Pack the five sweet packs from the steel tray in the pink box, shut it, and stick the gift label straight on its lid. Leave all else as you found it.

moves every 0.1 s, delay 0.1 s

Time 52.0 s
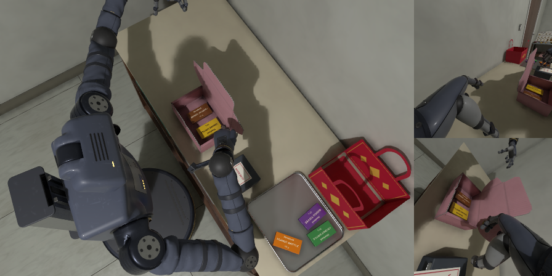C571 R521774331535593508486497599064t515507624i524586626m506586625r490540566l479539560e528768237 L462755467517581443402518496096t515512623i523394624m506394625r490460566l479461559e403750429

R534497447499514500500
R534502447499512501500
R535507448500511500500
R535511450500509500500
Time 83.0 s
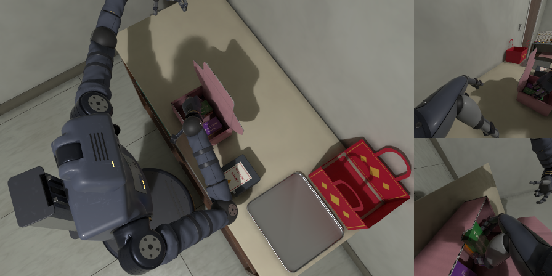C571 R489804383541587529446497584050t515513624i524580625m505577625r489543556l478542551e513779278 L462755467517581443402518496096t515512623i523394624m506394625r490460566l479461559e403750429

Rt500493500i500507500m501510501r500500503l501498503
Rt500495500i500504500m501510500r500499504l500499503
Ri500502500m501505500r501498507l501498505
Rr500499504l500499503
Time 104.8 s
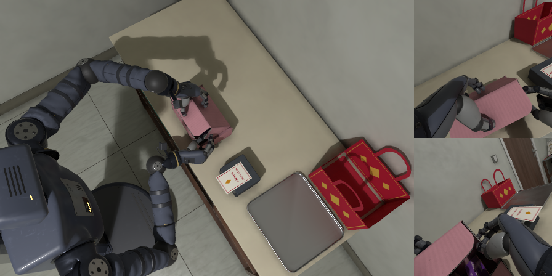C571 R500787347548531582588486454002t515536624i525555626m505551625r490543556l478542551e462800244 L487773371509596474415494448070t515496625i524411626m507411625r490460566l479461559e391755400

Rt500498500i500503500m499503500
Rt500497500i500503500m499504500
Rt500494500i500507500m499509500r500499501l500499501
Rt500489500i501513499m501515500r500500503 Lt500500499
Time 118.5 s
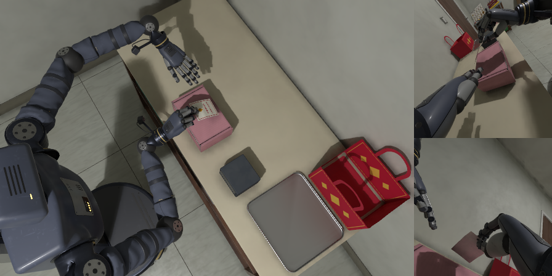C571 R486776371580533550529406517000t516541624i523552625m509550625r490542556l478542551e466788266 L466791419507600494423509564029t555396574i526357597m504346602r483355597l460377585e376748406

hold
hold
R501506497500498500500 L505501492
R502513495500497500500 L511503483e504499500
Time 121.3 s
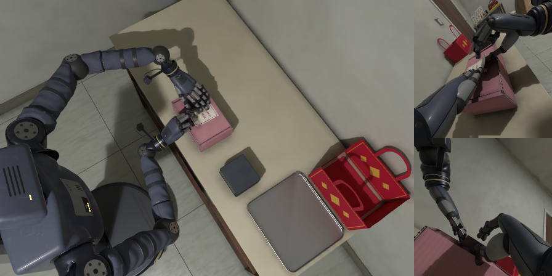C571 R483790369578533553528406518016t516529625i524559625m508561625r490541559l478540553e463792262 L477805397511599492424514564030t555396574i527357597m504345599r482355597l460377585e379755404

Rm499500500 Li501505506m498509510r500502503
R499501500t498501500r500500502l500500502 L498512502i501506506
R498501499t498502500 L499516503i501505506m498510510
R496500498r500500502 L501516504m498511511r500501502
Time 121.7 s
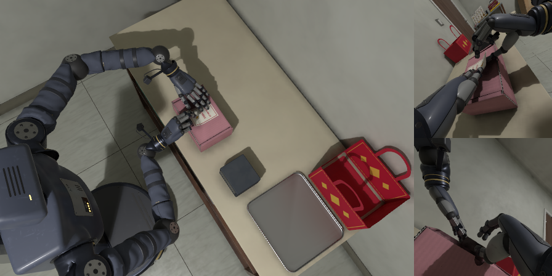C571 R483790369578533553528406518019t515527624i524561625m507561625r490540563l478539557e463793262 L477805397512599492424514563030t555396574i527357597m505345599r482355597l460377585e379756403

R495500497t498504499r500500502l500500502e502500499 L502515505i500505506r500501501
R494500496t499506499r500500502 L503514504r499502503
R492499495t499507499l501500501 L503513503i497505506
R490499494t498508498 Lm494512512r497503503
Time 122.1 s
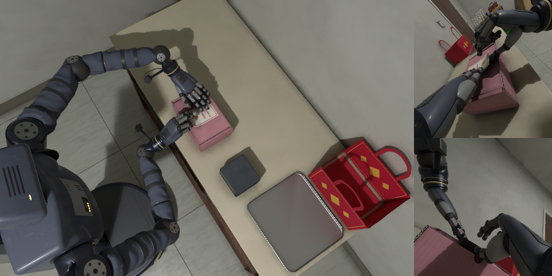C571 R482790368578533552528406518020t515526625i524561625m507561625r490540565l478539559e463793261 L478806397514599491425516564031t555396574i530356596m508344599r484354597l460377585e380756403

R488498494t498509498 Li496505505m493512513r497503502
R487498493 Li495504505r497502502
R486498493t498509497 Li496505505m492512513r498504503
R490501494t500502500 Li496506506m492515515r499504504
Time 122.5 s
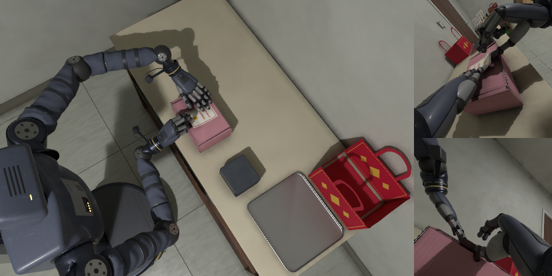C571 R477789365578533553528406518012t514533624i524561625m507561625r490540566l479539559e462794259 L479806397514599491425516565031t555396574i527355596m506344598r481354596l460377585e381757403

R494503497t501499501 Li497507506m493516516
Rt501498501 Li498506506r501504504
R500502501 L498513504m493516516r501504504
Li498506506m493516516r501504504
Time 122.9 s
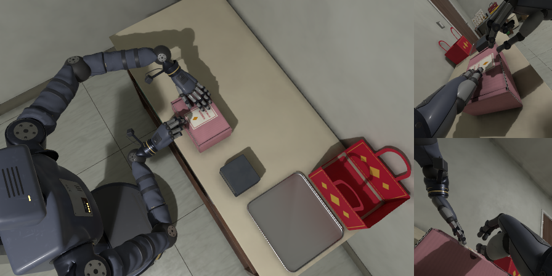C571 R474789363578533553528406518012t514533624i524561625m507561625r490540566l479539559e461795259 L479806397514599491425516565030t555396574i526357597m505345600r481356597l460377585e381757403

R502501502 Lm493517516
Li499506506m493516515r502503504
Lm493517516
R502502503 Lm493517515r502503504
R503503503
R504503503 Li500505506m493517516r502502503
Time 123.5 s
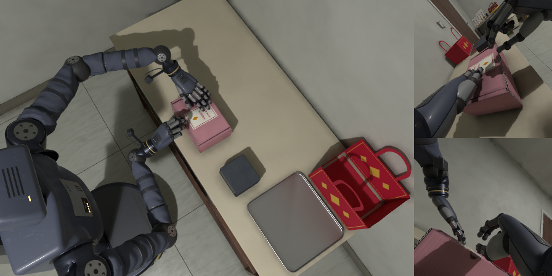C571 R474789364578533553528406518012t515533624i524561625m507561625r490540566l479539559e461795259 L479806397514599491425516565029t555396574i526358598m505346601r481356598l460377585e381756403

Lm492518516r503501502
Li500504504
L499515504i500504504r502501501
Rt500498500i500502500m499502500 L499514504r502501501
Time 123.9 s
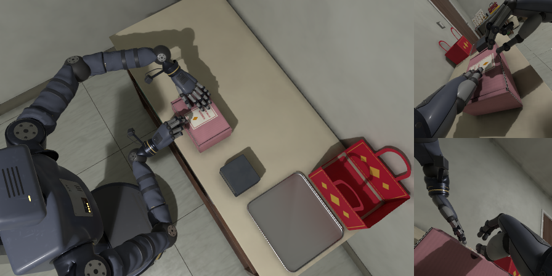C571 R475790364578533553528406518012t515533624i524561625m507561625r490540566l479539559e461795259 L479806397514599491425516564029t555396574i526358598m505346601r482355598l460377585e381756403

R501500500t500490500i500510500m499509500 L497502503i500503504m492519517
R500498497i500509500m500509500 L493486501i500503503
R497496493 L483483493i501502502
R493493490500499501500 L471492482i501498497m497515511r499499499
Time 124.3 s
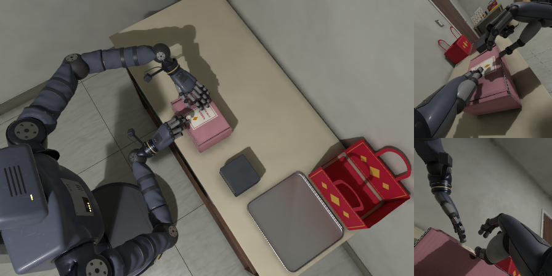C571 R475789363578534553528406518031t514524624i524570625m506570625r490540566l479539559e462796258 L476801396510599493424512564021t555396574i526361601m497358613r484356599l460377585e377753405

R490491486500498501500 L474507483502500503500i501496496
R489490483500497502500e508500486 L487521491m501506504r499499499e491502501
R490491481499495504500 L496523497m504503503
R491491479499494504500 Lm507502503
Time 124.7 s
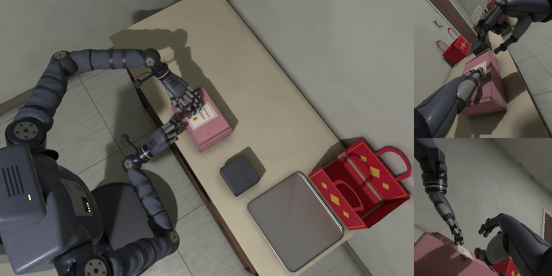C571 R469784356574537556531407520032t514524624i524570625m507571625r490540566l479539559e465796252 L469803392512599493423514563025t555396574i527357597m492355609r481354597l460377585e369753406

R491492479499494504500 L499507497m508504504
R491492481500494504500 L500494496m509504505r501501501
R492492484500495504500 L490490490m510503504r501501501
R492493487500496503500 L475494482m508501502
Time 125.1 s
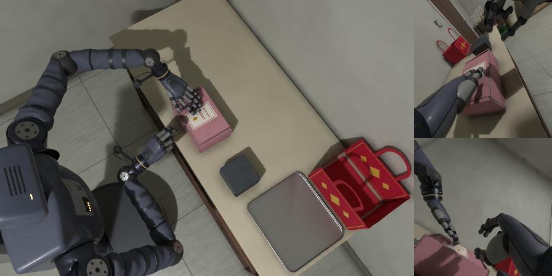C571 R465781347566541562534409524032t514524624i524570625m507571625r490540566l479539559e467797243 L467801390509599493424511563025t555396574i527357597m501355611r482355598l460377585e368752406

R493495491500497501500e505497492 L475507486m507497498r500500499
R494497494500497501500 L487520494m503493494
R499499497 L497520499m501497497
Lm501499499
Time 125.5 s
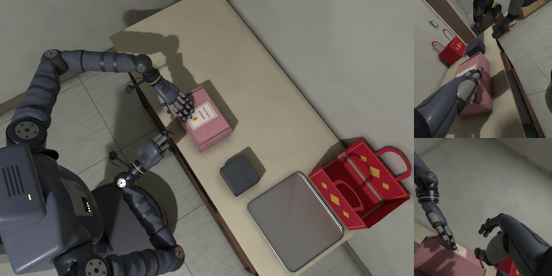C571 R462779344563543565535410525032t514524624i524570625m507571625r490540566l479539559e468796240 L460805387509599494424511564031t555396574i527357597m505344599r482355597l460377585e361752406

L500498499i500499499m500501501
L501485499m500501501r500500501
L500473504501500502500i500501500m501502502r501500501
L498466511m500499498
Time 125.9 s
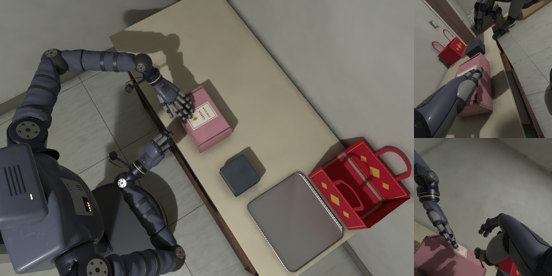C571 R463780344563543565535410525032t514524624i524570625m507571625r490540566l479539559e468796240 L460800387508600494424510564029t555396574i527356597m505347603r482354597l460377585e361751407

L495470526499499499500m500498498e496487503
L493478542498499498500m499497496e495490502
L492484550497498497500m499498497e496494501
L493486549497498497500
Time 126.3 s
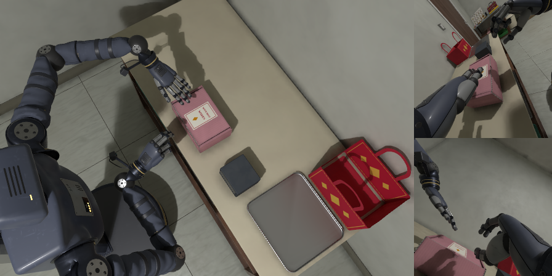C571 R463779344563543565535410525032t514524624i524570625m507571625r490540566l479539559e468796240 L458789403511599491423514562029t555396574i527357597m504346601r483355597l460377585e359746407

L494489539498499497500m500501501
L496492527499499498500
R500500499 L498496514
L500499505500500500500
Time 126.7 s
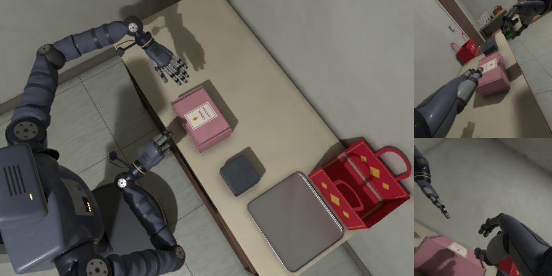C571 R463779344563543565535410525032t514524624i524570625m507571625r490540566l479539559e468796240 L456785415514598489422518560029t555396574i527357597m504347602r483355597l460377585e360746408

hold
hold
L500500499
hold
hold
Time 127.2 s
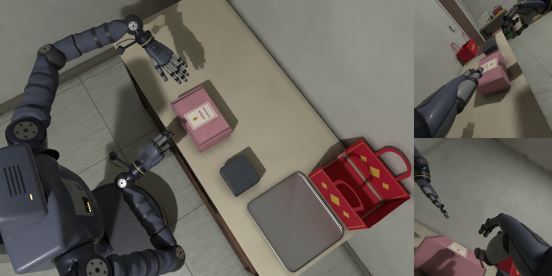C571 R462779344563543565535410525032t514524624i524570625m507571625r490540566l479539559e468796240 L456785416514598489423518561029t555396574i527357597m504347602r483355597l460377585e361746408

R498499498
hold
hold
hold
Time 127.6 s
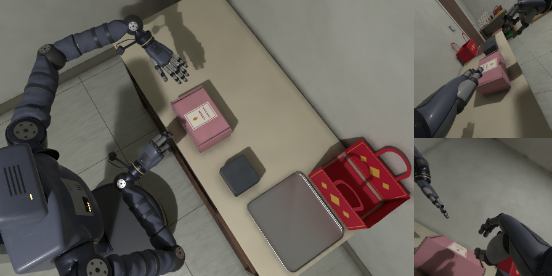C571 R462779344563543565535410525032t514524624i524570625m507571625r490540566l479539559e468796240 L456785416514598489423518561029t555396574i527357597m504347602r483355597l460377585e361746408

hold
hold
hold
hold
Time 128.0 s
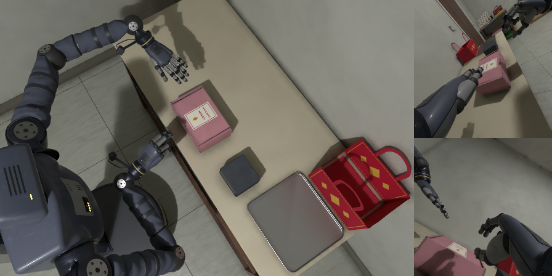C571 R462779344563543565535410525032t514524624i524570625m507571625r490540566l479539559e468796240 L456785416514598489422518561029t555396574i527357597m504347602r483355597l460377585e361746408

hold
hold
hold
hold
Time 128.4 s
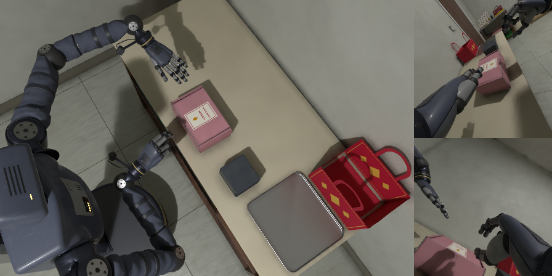C571 R462779344563543565535410525032t514524624i524570625m507571625r490540566l479539559e468796240 L456785416514598489422518561029t555396574i527357597m504347602r483355597l460377585e361746408

done
